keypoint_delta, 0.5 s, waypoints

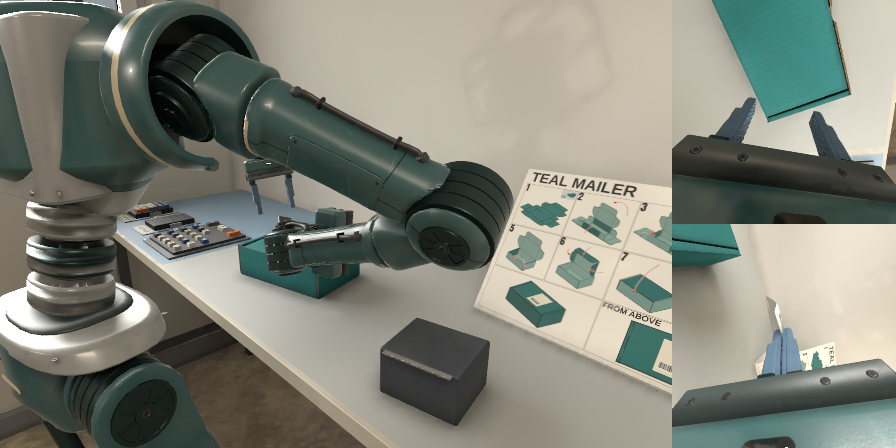R 47 260 774, 60 16 79, 9 -99 13, 0. L -154 270 1050, 15 98 -10, -94 11 -32, 71. Base. Camera 422, -1 29 96, 100 2 0

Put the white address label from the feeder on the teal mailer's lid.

R414505600498502500499493501 L500500500 B500500500
